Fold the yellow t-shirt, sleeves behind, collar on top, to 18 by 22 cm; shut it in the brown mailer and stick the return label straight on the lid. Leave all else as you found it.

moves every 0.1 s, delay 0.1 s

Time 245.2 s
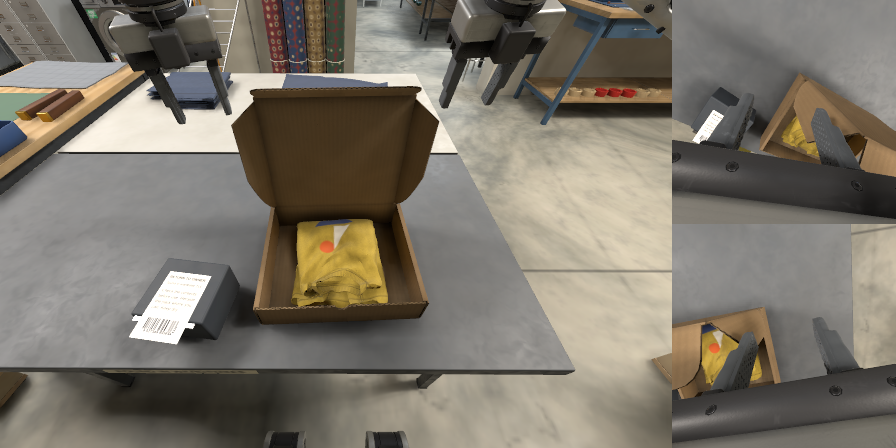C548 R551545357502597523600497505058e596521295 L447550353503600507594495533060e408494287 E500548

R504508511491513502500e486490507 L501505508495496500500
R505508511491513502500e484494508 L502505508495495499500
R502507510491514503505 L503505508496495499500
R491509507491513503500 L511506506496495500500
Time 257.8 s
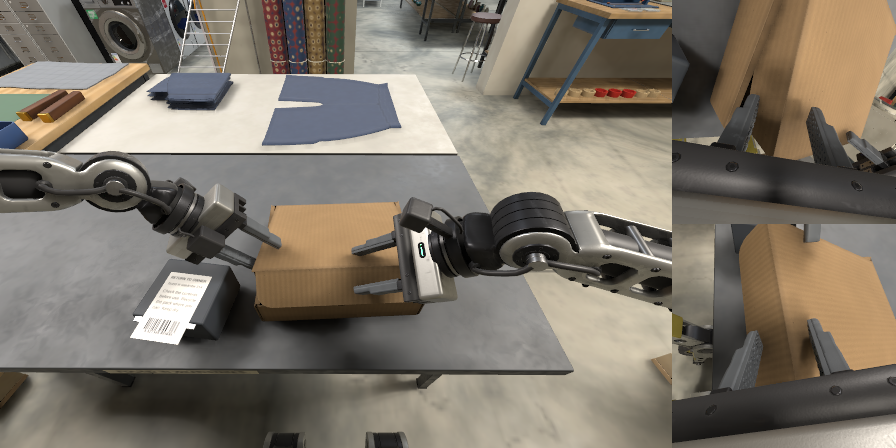C548 R507586304427565521496466594044e615555268 L471591315561579510575439527050e382520272 E500548

R500502501508500500500
R500502501507500501500
R500503501507500501496
R500503501507500500500
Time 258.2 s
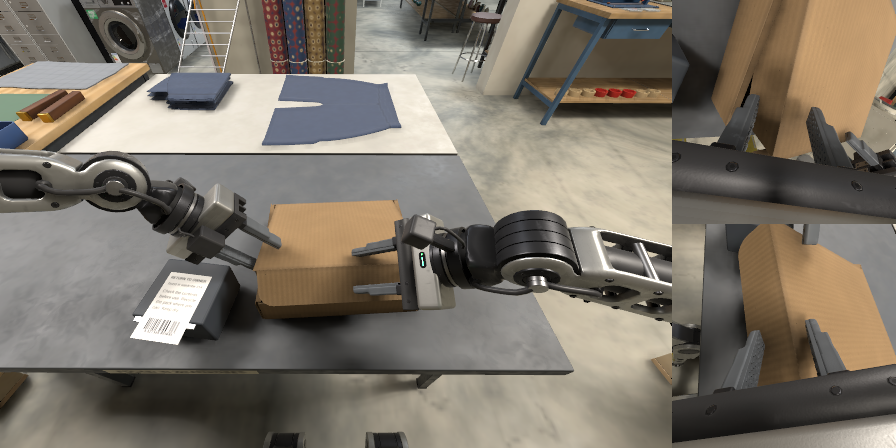C548 R507586304427562528497455589040e616557266 L471591315561579510575439527050e382520272 E500548

R500502501507500500500
R500501501507500500500
R500502501507500500500
hold
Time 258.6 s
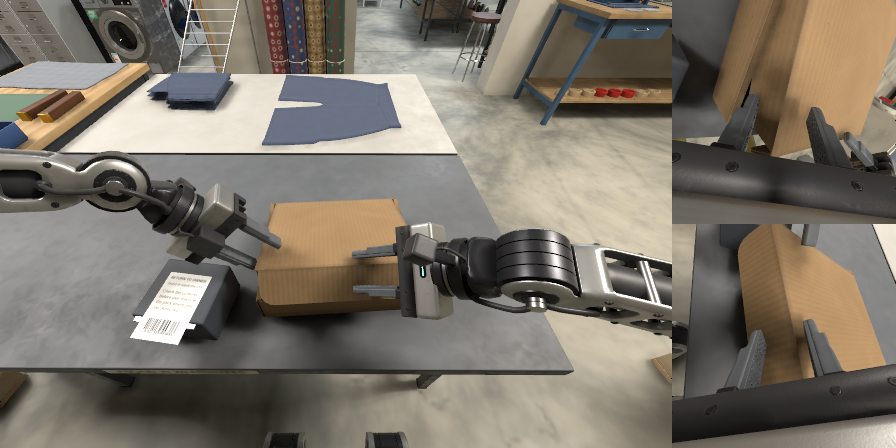C548 R507587304427559534497446584040e616558264 L471591315561579510575439527050e382520272 E500548

R500501501501500500497
R500500501
hold
hold
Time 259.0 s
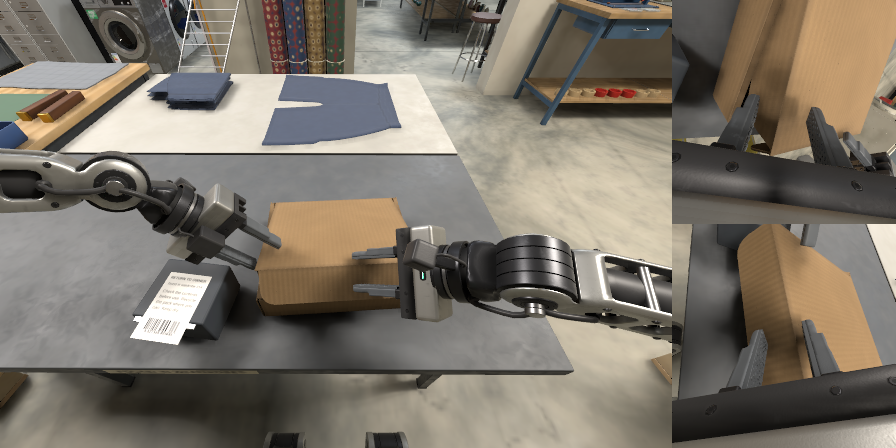C548 R507587304426558536497444583037e617559263 L471591315561579510575439527050e382520272 E500548

hold
L497492503500501501503
L494484506501502502505
L493480508501503502500
L495482510501503502503
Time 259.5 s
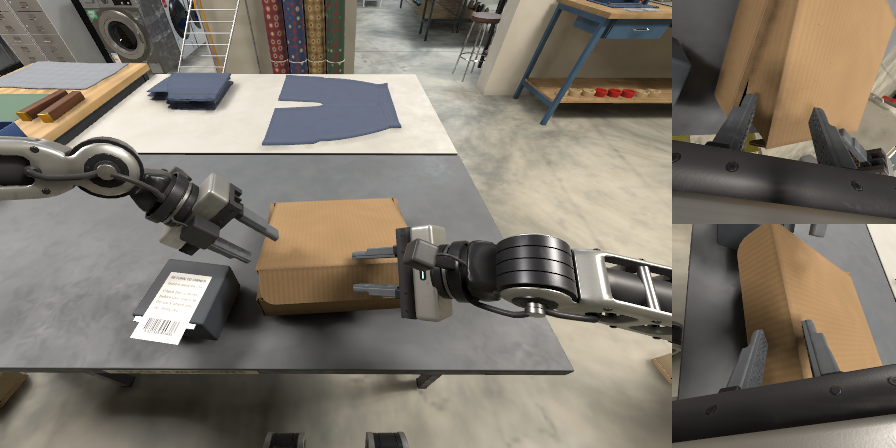C548 R507587304427558536497444583037e617559263 L469586316560580509576440525055e381519271 E500548

L507487523502504503500
L520493536503505505504
L527496542503505506500
L527496542504506505503
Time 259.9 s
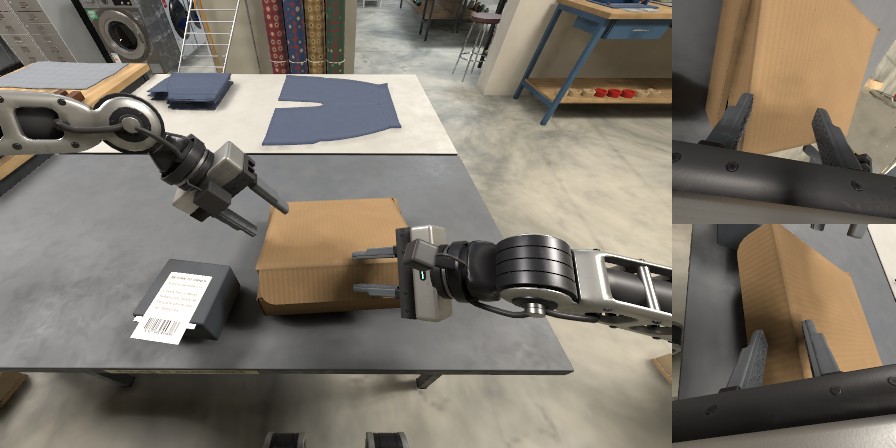C548 R507587304427558536497444583037e616559263 L474581328555583508581444518062e387516278 E500548

L526495542504506505500
L526497542503505505500
L527507539503504504500
L527518536503503503503e541512525
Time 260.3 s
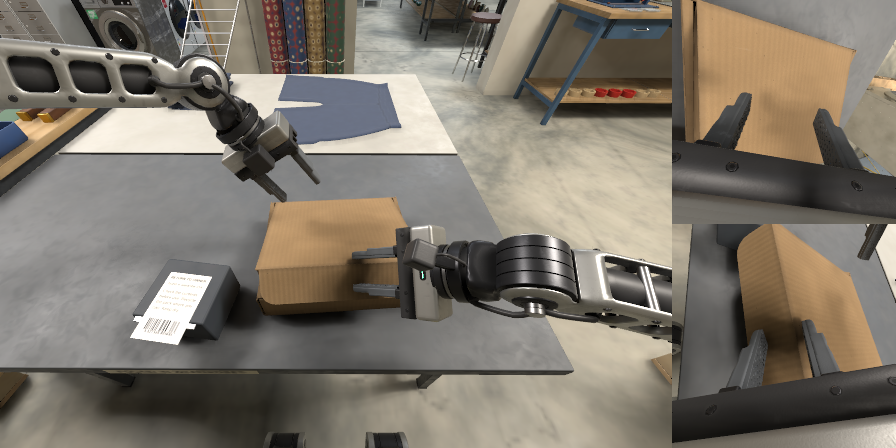C548 R507587304427558536497444583037e616559263 L485580346550586507586450508065e403515293 E500548

L527523535502503502500e543515522
L527524535502503502500e546519520
L527524535503502503500e547524516
L525524532503502503500e549526513
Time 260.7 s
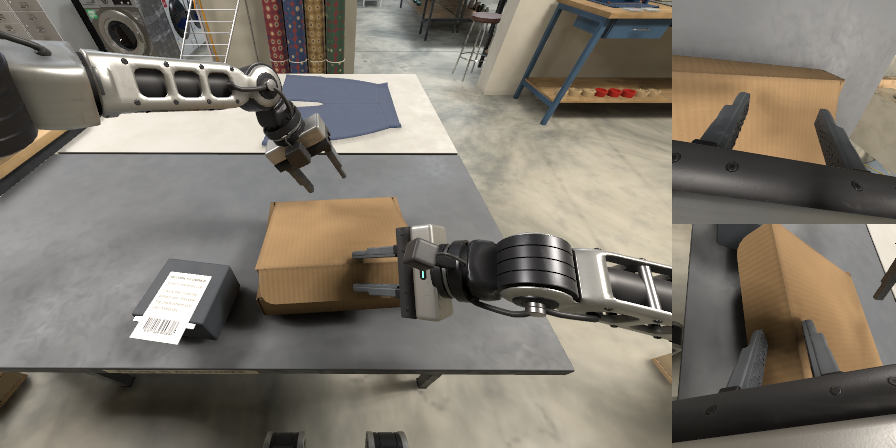C548 R507587304427558536497444583037e617559263 L497589361547588507588453503068e422521303 E500548

L518525521
L512525508501500501503
L508525503
L508525502
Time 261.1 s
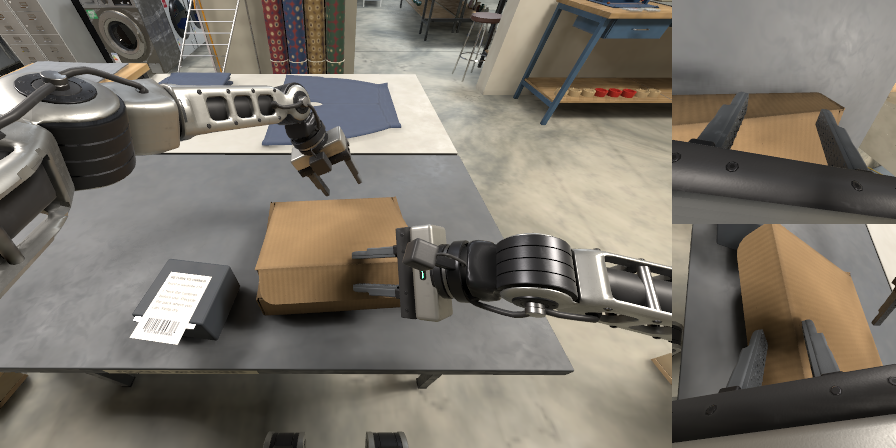C548 R507587304427558536497444583037e617559263 L504600368545589507589455500071e438531307 E500548

L508525502
L508523501
L505514501
hold
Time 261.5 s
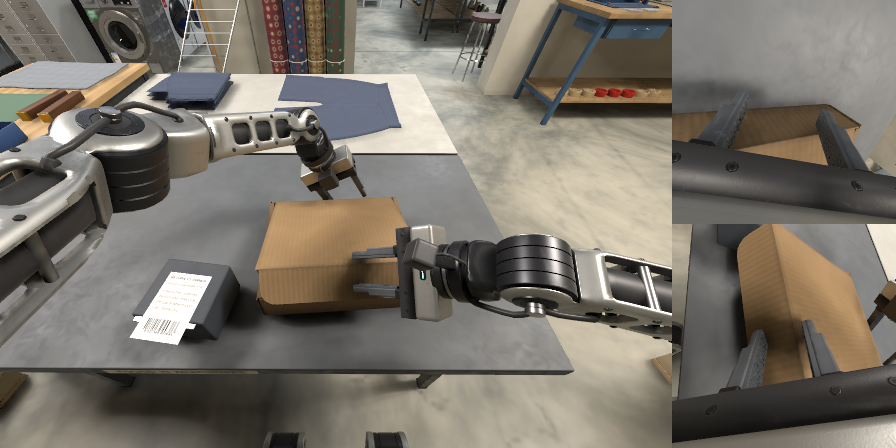C548 R507587304426558536497444583037e617559263 L508610368545589508589455500071e445538307 E500548

hold
hold
L500502496
L500503492
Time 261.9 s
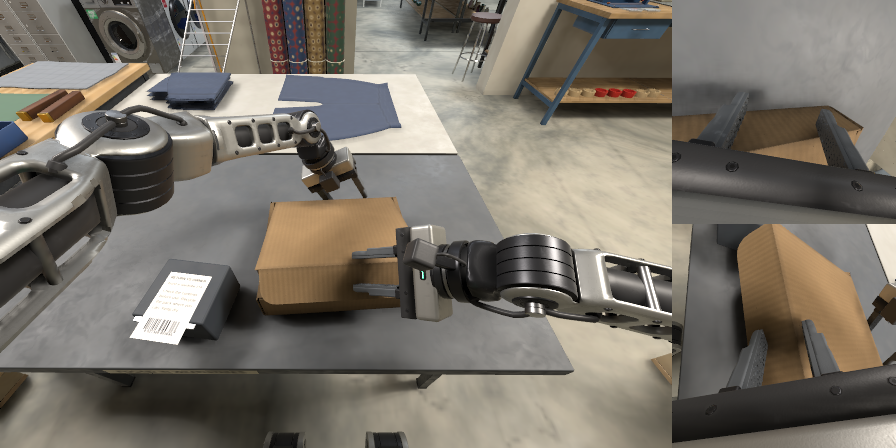C548 R507587304426558536497444583037e617559263 L508610368545589508589455500071e446539306 E500548

L500503491
L500503491
L500503491
L500503492
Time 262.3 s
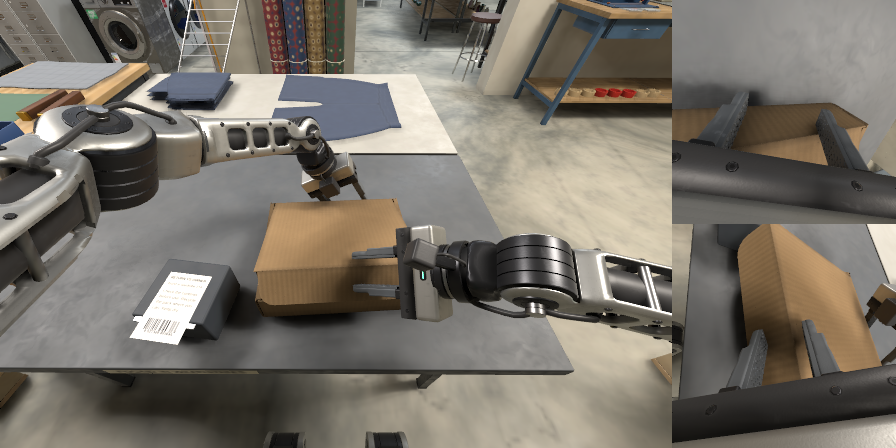C548 R507587304426558535497445583037e617559263 L508611365545589509589455501071e442538307 E500548

L501502493
L501502493
L501502493
L501502493
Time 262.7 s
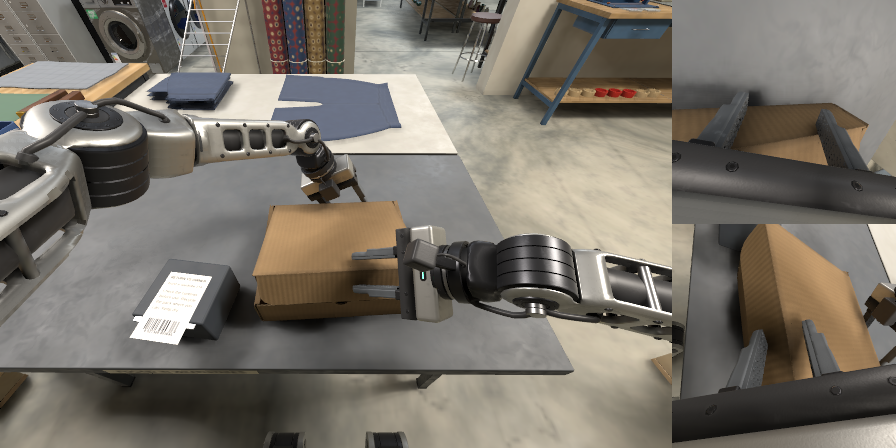C548 R507587304426558535497445583038e617559263 L508611363545589509589455501071e440537307 E500548

L501502492
L501502492
hold
hold
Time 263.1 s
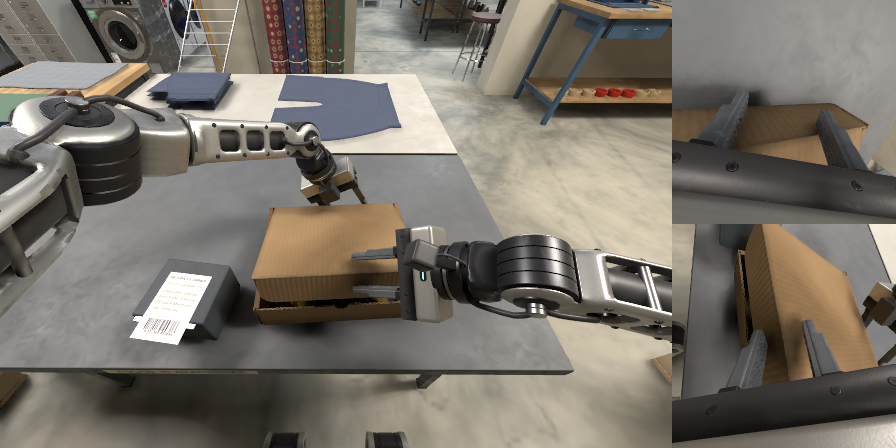C548 R507587304426558535496445584038e617559263 L508611361545589509589455501071e438536307 E500548

hold
R500502504
R500503504
R500505504
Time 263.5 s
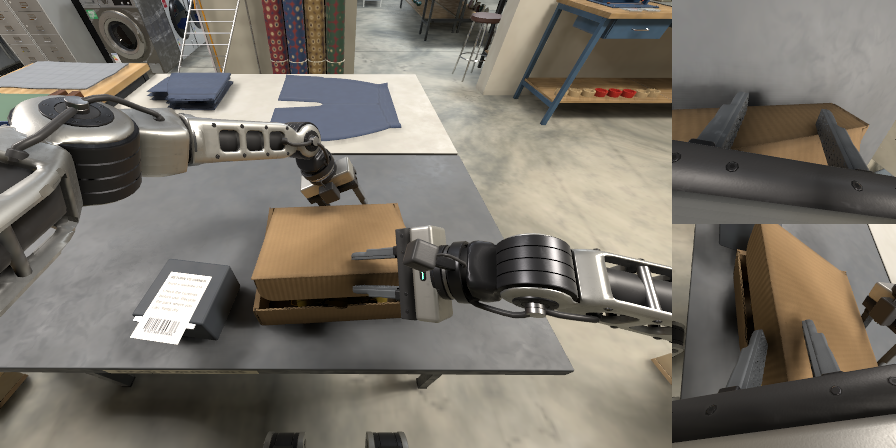C548 R507587304426558535496445583038e617559263 L508611361545589509589455501071e438536307 E500548

R500507504
R500509503
R501510502
R501510502
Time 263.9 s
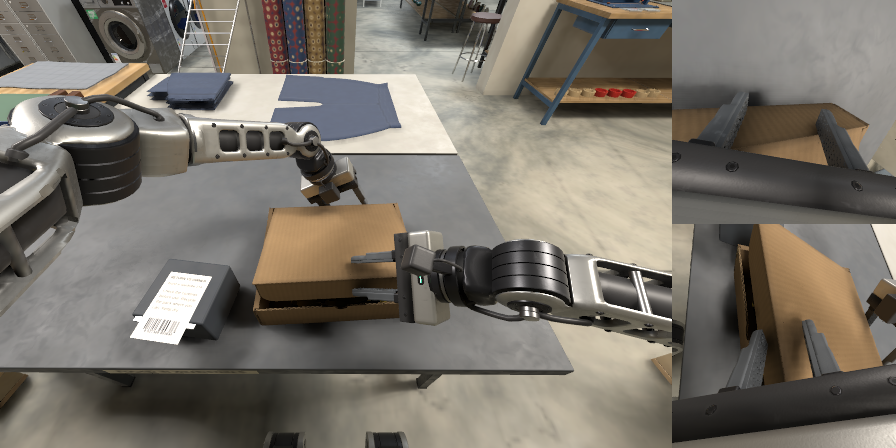C548 R507590304426558535496445584038e616560263 L508611361545589509589455501071e438536307 E500548

R500510502
R500510502
R500509502
hold
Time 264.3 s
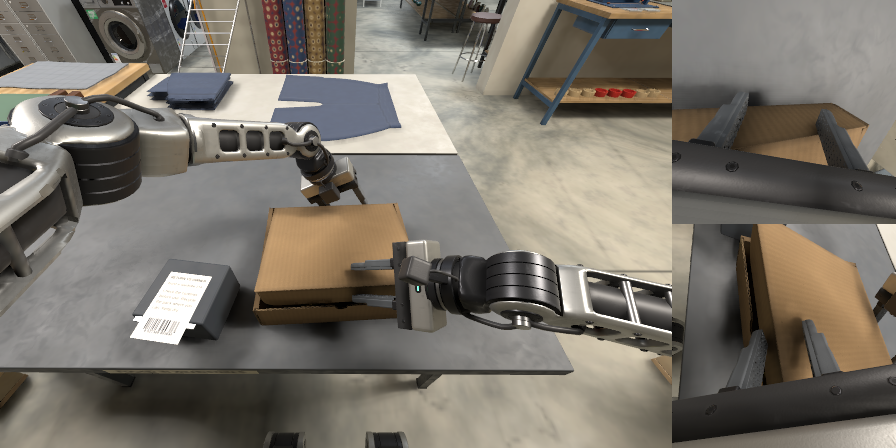C548 R507594303426558535496445584038e616561261 L508611361545589509589455501071e438536307 E500548

hold
R501501503501501500500
hold
hold
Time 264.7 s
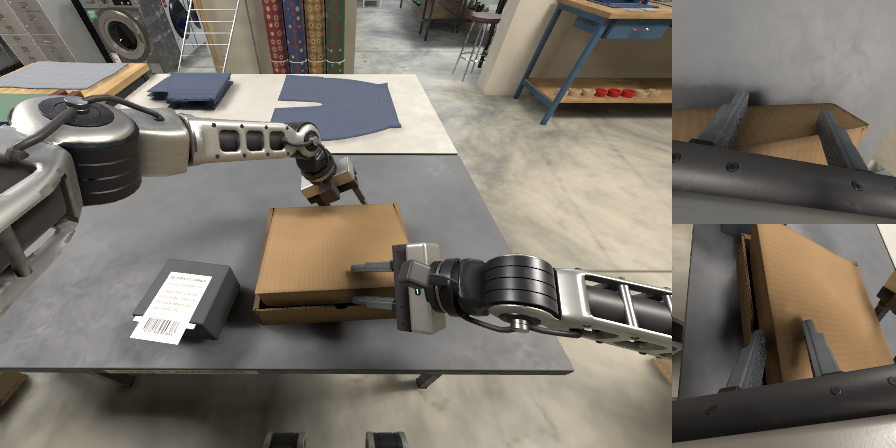C548 R507595303426558535497445583038e616562261 L508611361545589509589455501071e438536307 E500548

R501502501501501500508
R501503499501501500517 L501502498
R500504496
R500503495500500500508
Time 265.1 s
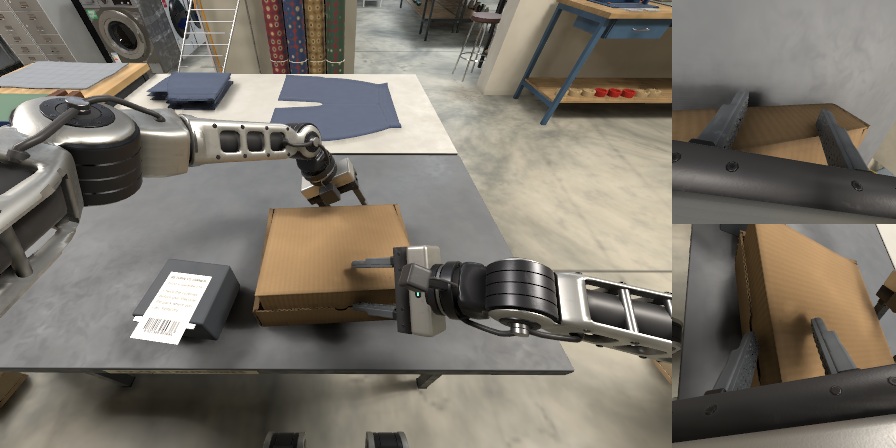C548 R508596303426557536497444583055e616562260 L508612361545589508589455501071e438536307 E500548

R500503494
R500503494 L500499501
R500504496 L499496502
R500506498e500500500 L498492502
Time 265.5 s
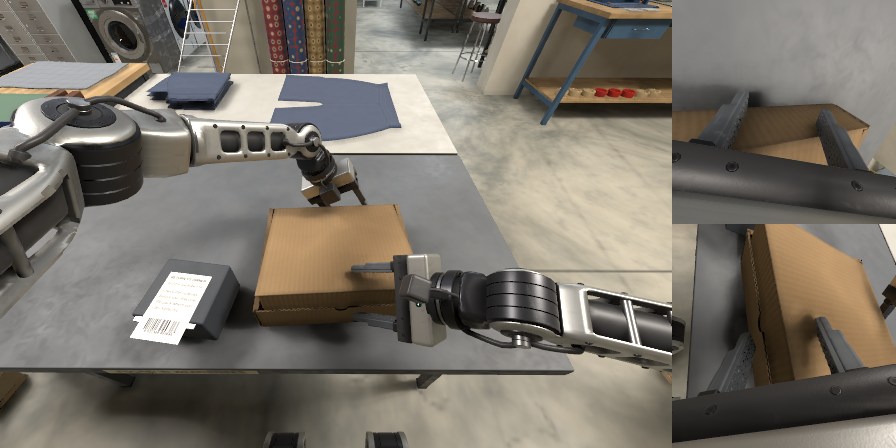C548 R507597301426557536497444583063e616563258 L508611361545589508589455501071e438536307 E500548

R500508499 L498490502
R500508500 L498490502
R500509500 L498491502
R500509500500500499500 L498491502
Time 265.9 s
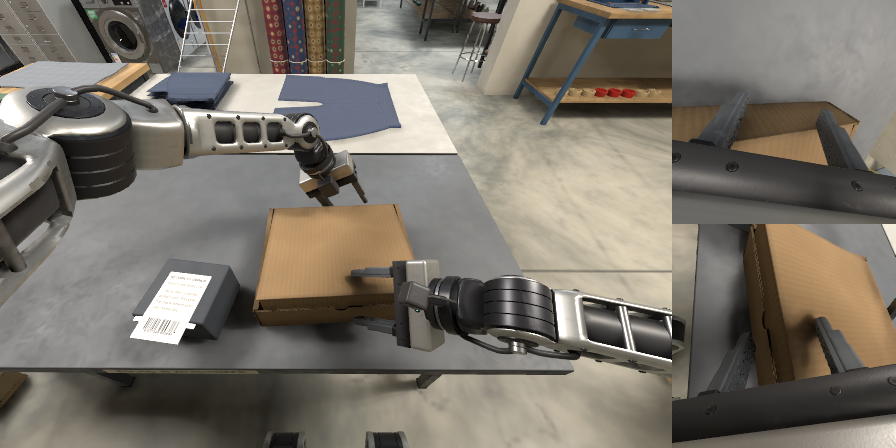C548 R507599300426557536497444583063e616563258 L507607362545589508589455501071e438534307 E500548

R500508500 L498490502
R500507499 L498490502
R500508499 L498491502
R500508499 L499491503
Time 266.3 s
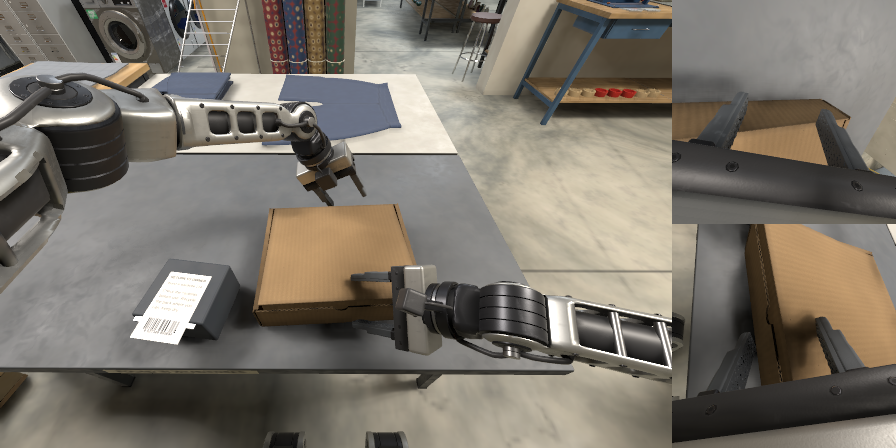C548 R508603300427557536497444583063e616565257 L506603362545589508589455500071e437532307 E500548

R500508499 L498490503
R500508499 L498491502
L499494501
L500498500
